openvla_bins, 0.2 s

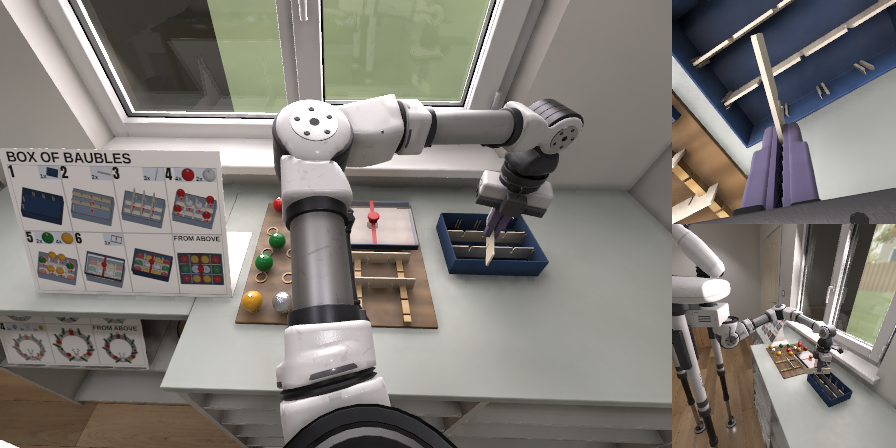R 317 14 605, 0 71 70, 94 25 -24, 2. Base. Head 16 45. Camera 561, 0 -71 -71

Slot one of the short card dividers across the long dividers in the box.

146 121 136 129 108 108 9 128 128 128 128 128
